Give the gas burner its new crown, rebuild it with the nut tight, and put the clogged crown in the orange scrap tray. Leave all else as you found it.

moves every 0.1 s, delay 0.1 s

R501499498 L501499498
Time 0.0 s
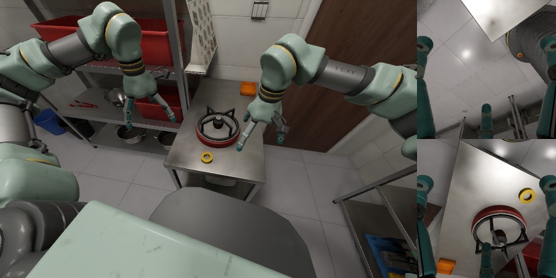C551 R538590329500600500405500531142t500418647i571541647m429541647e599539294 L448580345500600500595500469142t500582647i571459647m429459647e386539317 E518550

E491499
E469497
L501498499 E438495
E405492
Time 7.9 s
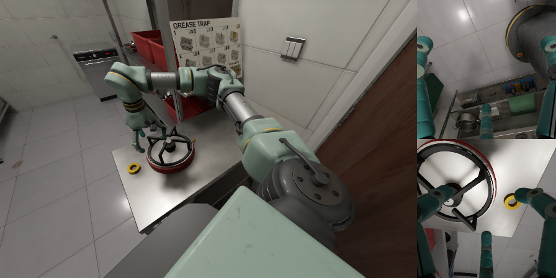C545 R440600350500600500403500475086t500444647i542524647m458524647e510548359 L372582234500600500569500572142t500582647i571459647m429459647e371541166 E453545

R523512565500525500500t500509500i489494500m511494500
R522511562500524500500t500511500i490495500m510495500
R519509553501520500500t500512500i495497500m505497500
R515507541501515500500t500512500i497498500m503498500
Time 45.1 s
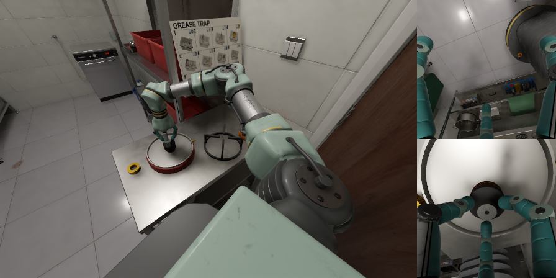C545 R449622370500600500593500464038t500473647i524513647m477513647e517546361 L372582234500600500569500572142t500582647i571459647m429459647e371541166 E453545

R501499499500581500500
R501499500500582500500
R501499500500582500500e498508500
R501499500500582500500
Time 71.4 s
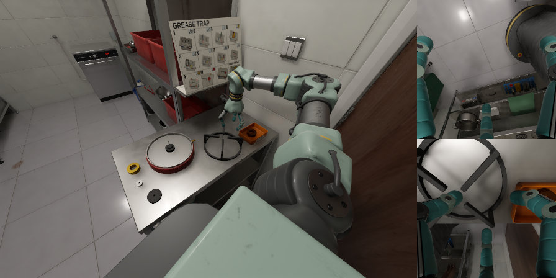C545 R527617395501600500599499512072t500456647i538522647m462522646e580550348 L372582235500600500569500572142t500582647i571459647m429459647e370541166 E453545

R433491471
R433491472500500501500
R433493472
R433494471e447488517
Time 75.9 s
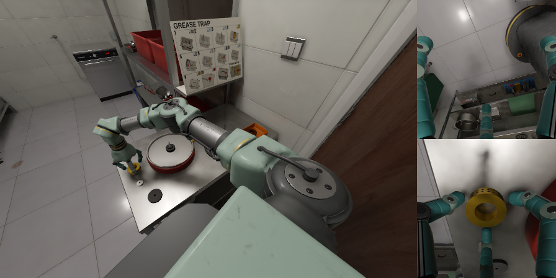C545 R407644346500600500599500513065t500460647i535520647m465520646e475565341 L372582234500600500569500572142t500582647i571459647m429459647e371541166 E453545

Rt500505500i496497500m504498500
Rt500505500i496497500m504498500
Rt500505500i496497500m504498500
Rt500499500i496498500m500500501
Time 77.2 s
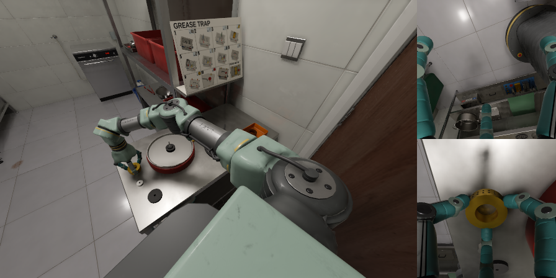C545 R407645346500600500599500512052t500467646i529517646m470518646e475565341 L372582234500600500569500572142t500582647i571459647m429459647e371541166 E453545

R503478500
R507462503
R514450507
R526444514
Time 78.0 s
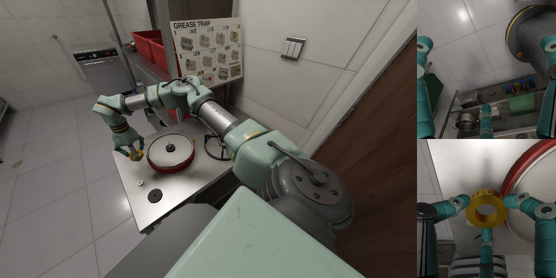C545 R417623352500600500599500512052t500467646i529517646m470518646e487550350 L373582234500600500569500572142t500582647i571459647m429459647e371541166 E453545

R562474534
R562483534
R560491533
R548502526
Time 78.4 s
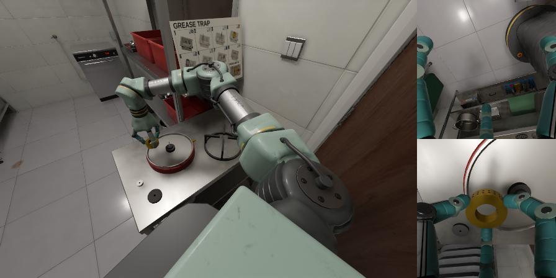C545 R436614363500600500599500513052t500467646i529517646m470518646e506543358 L372582234500600500569500572142t500582647i571459647m429459647e371541166 E453545

R535514518
R519525510
R509532504
R503531501
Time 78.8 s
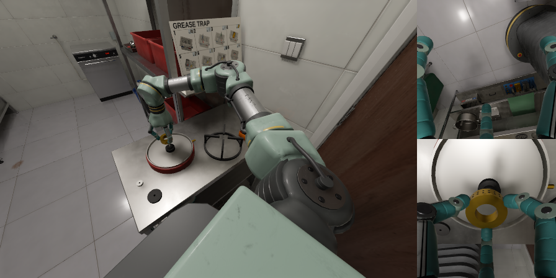C545 R448617370500600500599500513052t500467646i529517646m470518646e517545360 L372582234500600500569500572142t500582647i571459647m429459647e371541166 E453545

R502525500
R501520499
R502516499
R501511499
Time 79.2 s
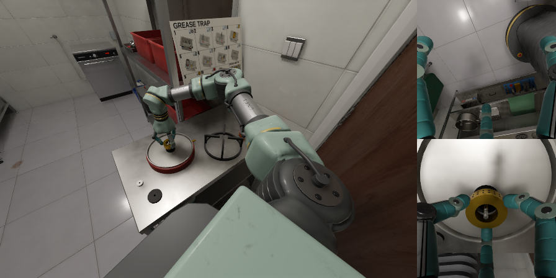C545 R449627370500600500599500512052t500467646i529517646m470518646e517550361 L372582234500600500569500572142t500582647i571459647m429459647e371541166 E453545

hold
hold
hold
Rt500512496i485491494m516490494
Rt500504499i495497499m505496499
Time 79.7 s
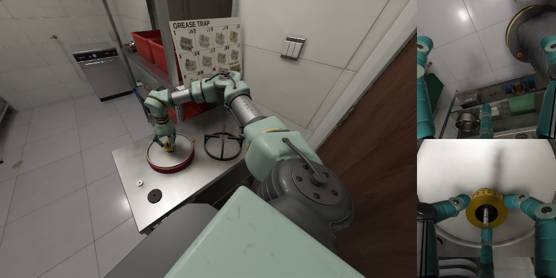C545 R449630371500600500599500512054t500466646i530517646m469518646e517552361 L372582235500600500569500572142t500582647i571459647m429459647e371541166 E453545

Rt500499500i501500500m499500500
R501497499t500498500i502501500m498501500
R501488499t500497500i503501500m498501500
R501476499t500499500i500500499m500500499
R501465500t500495500i504502500m496502500
R501460497t500492500i507504500m494503500
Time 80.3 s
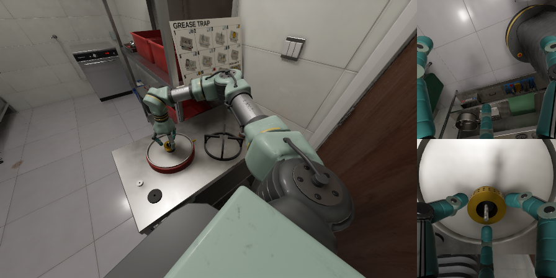C545 R449626370500600500599500512058t500463647i531518646m468519646e517550361 L372582234500600500569500572142t500582647i571459647m429459647e371541166 E453545

R500464488
R498474475m496502500
R496488459t500498500
R494499446
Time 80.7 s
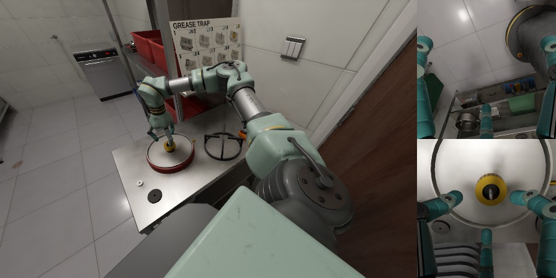C545 R448616366500600500599500512072t500456646i538522646m462522646e518544361 L372582234500600500569500572142t500582647i571459647m429459647e371541166 E453545

R493507438
R493513435
R493517435
R493520435
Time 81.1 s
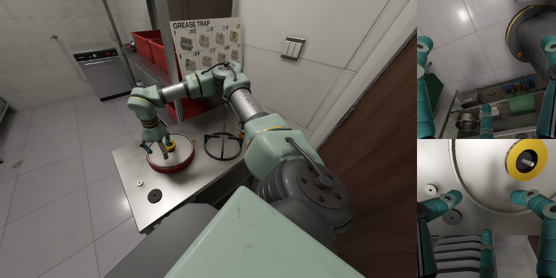C545 R446618347500600500599500512073t500455646i538522646m462522646e515545360 L372582235500600500569500572142t500582647i571459647m429459647e371541166 E453545

R494523436
R494525437
R494528441
R494529446
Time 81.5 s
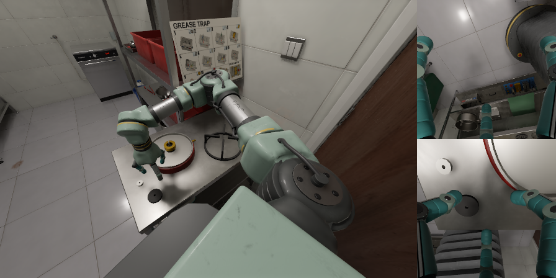C545 R443626327500600500599499512073t500455646i538522646m461522646e506550358 L372582235500600500569500572142t500582647i571459647m429459647e371541166 E453545

R496528458
R498525471
R500517484
hold
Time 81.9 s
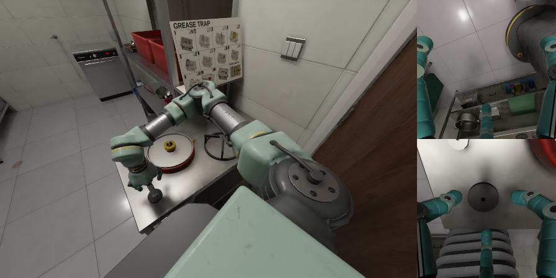C545 R441635314500600500599499512073t500455646i538522646m461522646e497557355 L372582235500600500569500572142t500582647i571459647m429459647e371541166 E453545

hold
hold
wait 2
R501499500
hold
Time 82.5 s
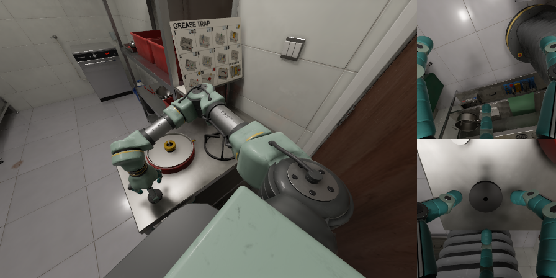C545 R441636313500600500599500512073t500455646i538522646m461522646e495559354 L372582235500600500569500572142t500582647i571459647m429459647e371541166 E453545

R500499500
hold
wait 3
R502507499
R502516498
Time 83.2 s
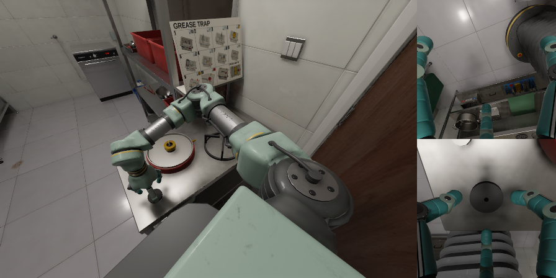C545 R441636313500600500599500512073t500455646i538522646m461522646e495560354 L372582235500600500569500572142t500582647i571459647m429459647e371541166 E453545

R502522498
R502523499
R501520500
R502516500t500504500i497498500m503498500
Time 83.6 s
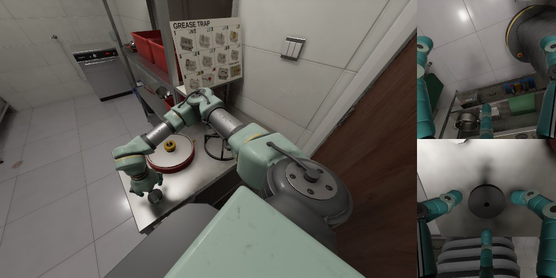C545 R441642313500600500599500512073t500455646i538522646m461522646e495563354 L372582235500600500569500572142t500582647i571459647m429459647e371541166 E453545

Rt500505500i496498500m504498500
Rt500505500m504498500
R501501500t500505500i496498500m504498500
Rt500505500i496498500m504498500
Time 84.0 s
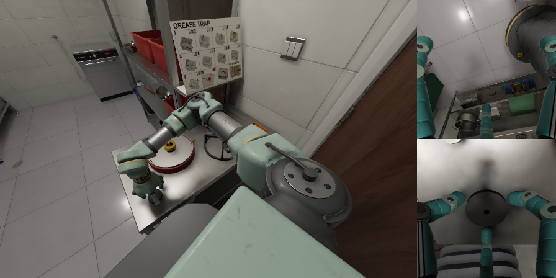C545 R441646313500600500599500513066t500460647i535520646m464521646e495566353 L372582235500600500569500572142t500582647i571459647m429459647e371541166 E453545

Rt500505500m504498500
Rt500505500i496498500m504497500
Rt500505500i496498500
R502500500t500501500i500499500m500499500
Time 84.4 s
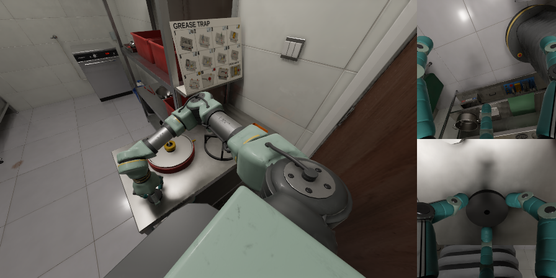C545 R441646313500600500599500513057t500465647i532519646m468519646e495566353 L372582235500600500569500572142t500582647i571459647m429459647e371541166 E453545

Rt500505498i494496498m507496498
Rt500510497i487492496m513492496
Rt500514495i483490494m517490494
Ri484491495m516491495
R502498500t500513496
R502492500
R502484501
R502472505
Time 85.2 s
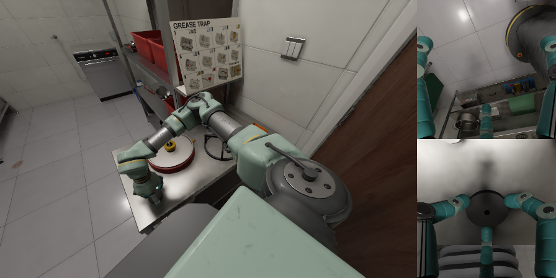C545 R441646313501600500599499512054t500466646i530518646m469518646e495566353 L372582235500600500569500572142t500582647i571459647m429459647e371541166 E453545

R502462512
R504455525
R506453538
R508455551
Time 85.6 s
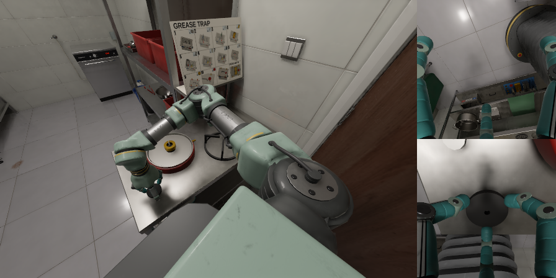C545 R442636316500600500599500513054t500466646i530518646m469518646e497559355 L372582235500600500569500572142t500582647i571459647m429459647e371541166 E453545

R509460558
R509465562
R509469565
R510474567
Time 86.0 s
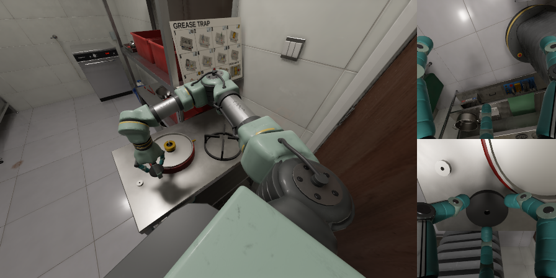C545 R444624333500600500599500512054t500466646i530518646m469518646e508549359 L372582235500600500569500572142t500582647i571459647m429459647e371541166 E453545

R510478568
R510483567
R510488564
R508496553
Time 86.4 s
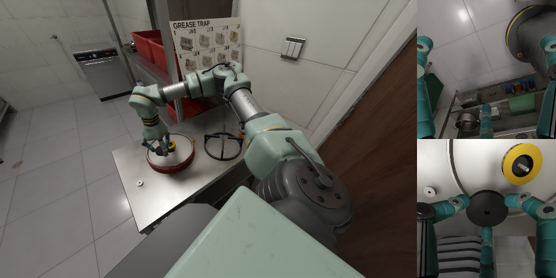C545 R447617355500600499599500512054t500466646i530518646m469518646e516544360 L372582234500600500569500572142t500582647i571459647m429459647e371541166 E453545

R507502540
R505504523
hold
hold
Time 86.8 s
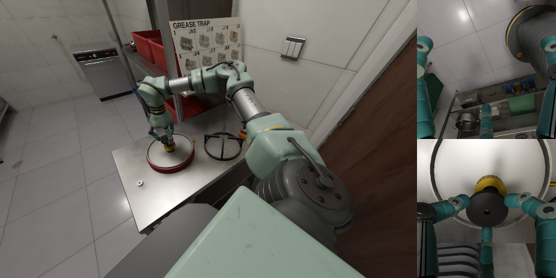C545 R449617369500600499599500512054t500466646i530518646m469518646e518544360 L372582234500600500569500572142t500582647i571459647m429459647e371541166 E453545

hold
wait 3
R500498499
hold
hold
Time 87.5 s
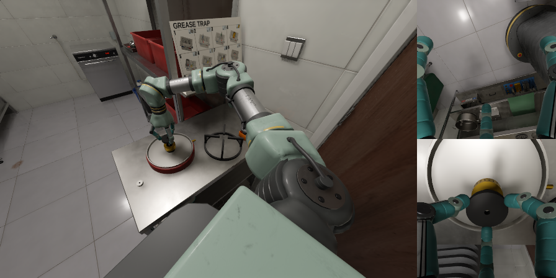C545 R449617370500600500599500513054t500466646i530518646m469518646e518545361 L372582234500600500569500572142t500582647i571459647m429459647e371541166 E453545

hold
R501499498
R501501498
R501503498
R501505499
R501506499
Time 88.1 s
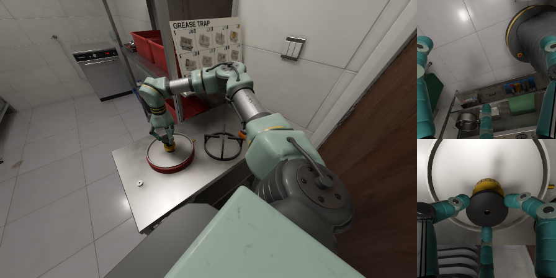C545 R449618370500600500599500512054t500466646i530518646m469518646e518545361 L372582234500600500569500572142t500582647i571459647m429459647e371541166 E453545

R501508499
R501509499
R501510499
R501510500
